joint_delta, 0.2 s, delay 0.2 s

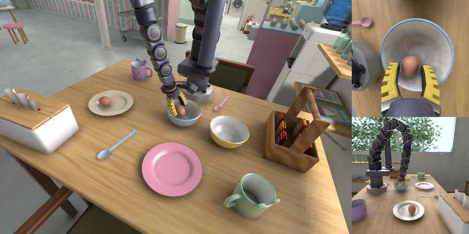R joints -71 15 7 36 7 3 70, 5 199 53, -33 -21 -92, 20 94 -28, 44. Camera -172 687 450, 27 -71 -66, -90 -42 8

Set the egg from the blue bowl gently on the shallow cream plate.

R489514505498500490497498
